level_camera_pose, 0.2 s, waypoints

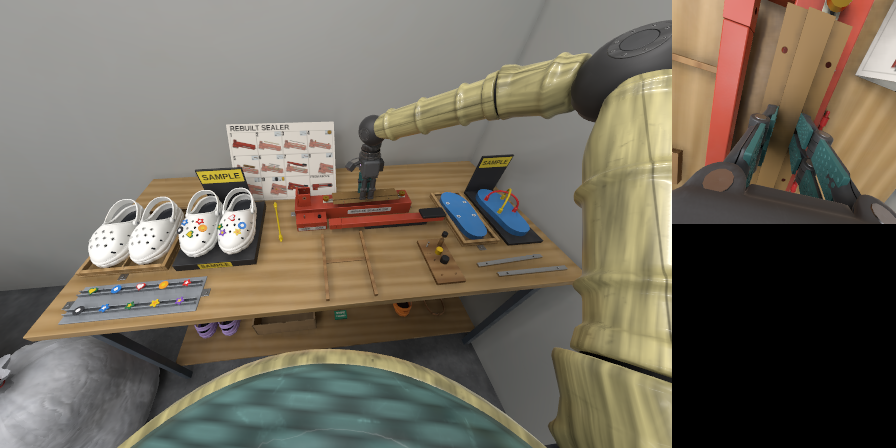R 111 513 680, 0 100 0, -12 0 99, 27. Base. Camera 610, 0 71 70, 100 0 0
R528628420500600500488500599027 B500500500

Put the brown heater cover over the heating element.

R528629421500600500488499599021
